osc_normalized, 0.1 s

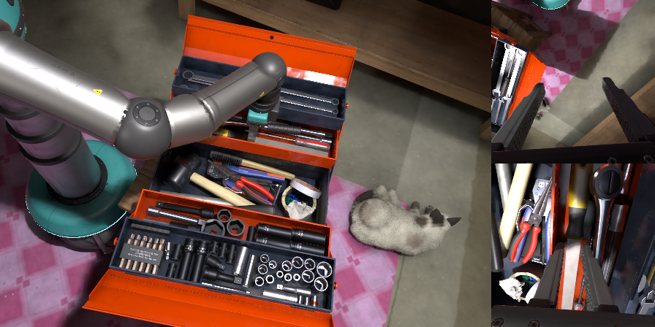R 476 -259 131, -2 2 -100, 50 87 1, 23. L 398 118 442, 0 0 -100, 0 100 0, 80. Camera 228 -680 897, 24 41 -88, 93 -35 9

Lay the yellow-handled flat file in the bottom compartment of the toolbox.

[0.000, 0.000, -0.012, 0.000, 0.000, 0.000, 0.42, 0.000, 0.000, 0.000, 0.000, 0.000, 0.000, -1.00]
